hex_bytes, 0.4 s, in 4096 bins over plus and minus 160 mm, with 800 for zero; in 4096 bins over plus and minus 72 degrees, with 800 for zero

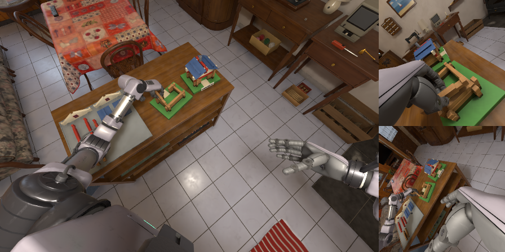R 269 410 65, -94 33 -3, 18 59 79, 96, tips 15 -12 123, 26 105 124, 5 106 125, -16 106 122, -40 102 103. L -187 716 482, 6 100 4, -80 7 -59, 8, tips 15 -34 124, 21 -58 125, 5 -58 125, -12 -43 55, -28 -40 51. Base. Head 30 69. Camera 837, 0 93 36, 100 0 0

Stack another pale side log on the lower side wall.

8008008008008008000008008008008008008008008008008008008008008008007DA3448B58037E871FFFF800800800800800800800800800800800800800800800800800800800800
